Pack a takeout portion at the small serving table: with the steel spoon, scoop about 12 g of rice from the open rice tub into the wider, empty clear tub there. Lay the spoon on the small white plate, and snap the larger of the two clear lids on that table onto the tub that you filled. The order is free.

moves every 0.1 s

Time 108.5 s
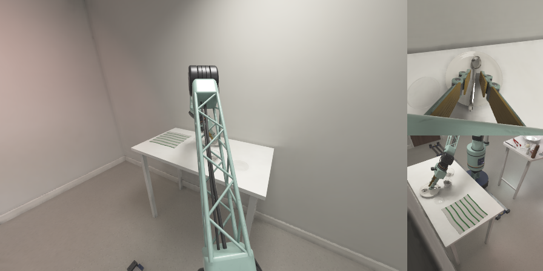C523 R521629540544580540568500426031e498505403

R497472491500500500519
R502472481
R508478471500499500514
R515486460501499499500
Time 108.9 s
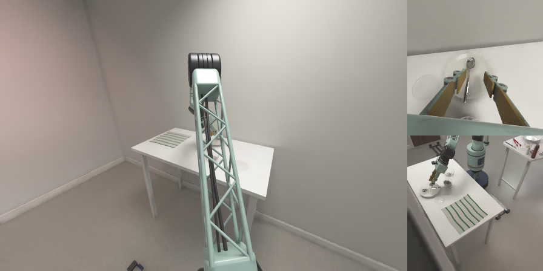C523 R523618531544580542569500427062e499496394

R519490452501499499517
R521493449500499499500
R522493449499499499517
R521493450499499499500
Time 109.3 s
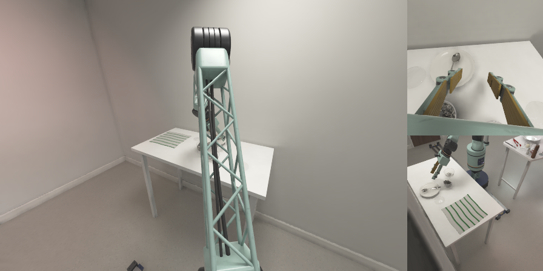C523 R531615510544578546571502429088e503482379

R522494449499499499517
R522495449
R522499449498499499517
R522504450498499499500
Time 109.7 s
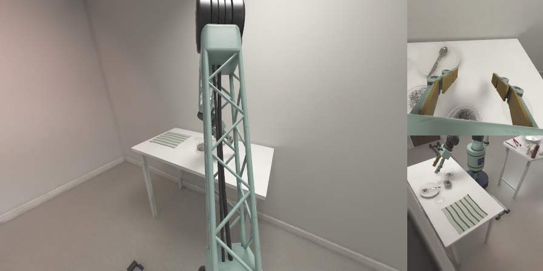C523 R540614489543576548573501432114e508471363

R523508450499500499517
R522510450499500499500
R521511450499500499517
R522511450499499499500
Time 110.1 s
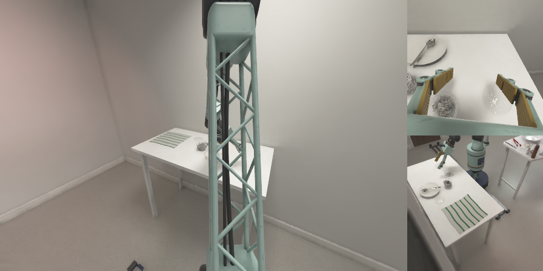C523 R549618469543575550575502433140e513465351

R522512451499499499515
R521512452499500499500
R519511456499500499506
R514508468
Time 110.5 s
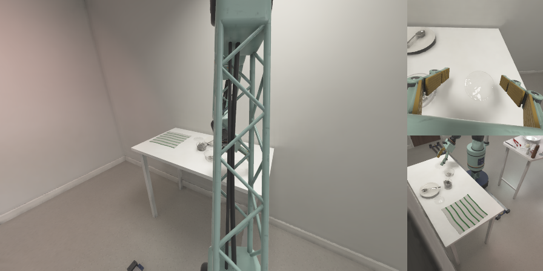C523 R557622450542574552576501436155e517461342

R509506480499501499500
R505504491
R503502495499501499500
hold
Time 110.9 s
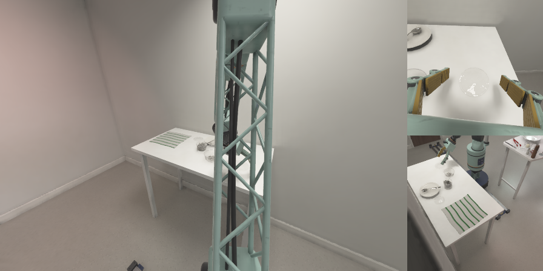C523 R558623446543574552576501435155e518460340

hold
hold
R502507502499500500497
R504514503500500500492
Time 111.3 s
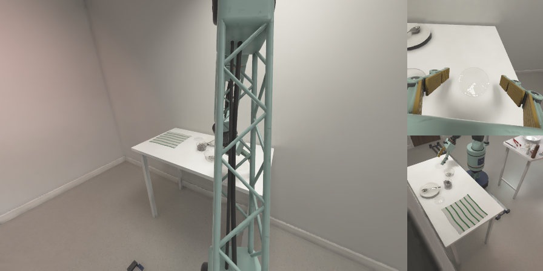C523 R559625446543574551576500435155e518460341

R506523505
R506526504500500500490
R506525505
R505519504
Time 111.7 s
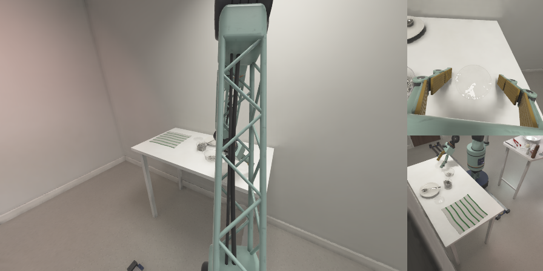C523 R561635448543575551576500435143e520465352

R503512502
R502508501
hold
R500501500
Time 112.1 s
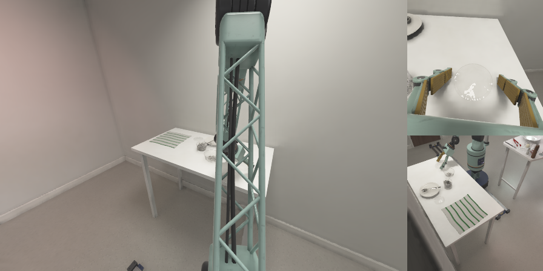C523 R562637449543574551576500435143e521467356

hold
R500500500500500500460
R500500500500500500460
R500500500500500500460
R500500500500500500461
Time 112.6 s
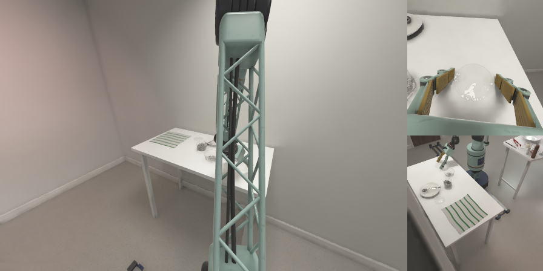C523 R562637449543574551576500435123e521467356

hold
hold
hold
hold
R500496501
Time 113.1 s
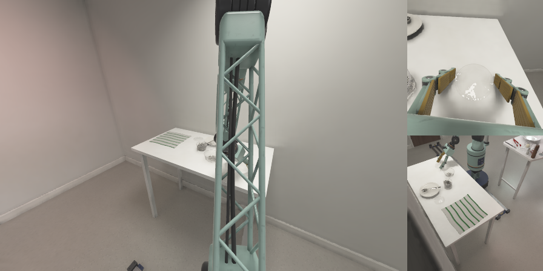C523 R562637449543574551576500435123e521467356

R500490501
R498478501
R495470502
R486467505
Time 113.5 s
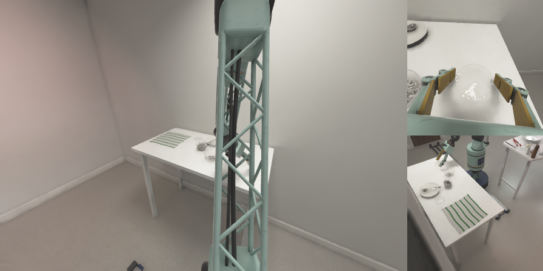C523 R561627449543574551576500435123e520463348

R476469509
R464474514
R457479517
R452488521
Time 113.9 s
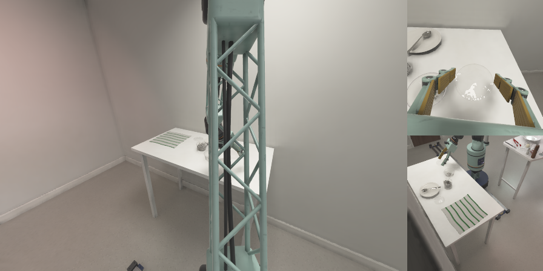C523 R545617455544574550575499434122e513460341

R450494520
R449499521501498500500
R450500520
R452502520501498501500
